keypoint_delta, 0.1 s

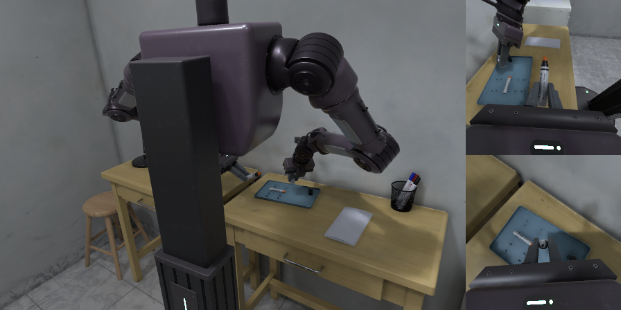R 208 586 1177, -13 84 53, 99 5 16, 18. L 13 532 1110, 75 53 -40, -51 6 -86, 17. Base. Camera 656, -3 37 93, 100 7 0

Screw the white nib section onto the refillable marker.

R498504472489481518453481517 L500500500509499515491501486 B500500500
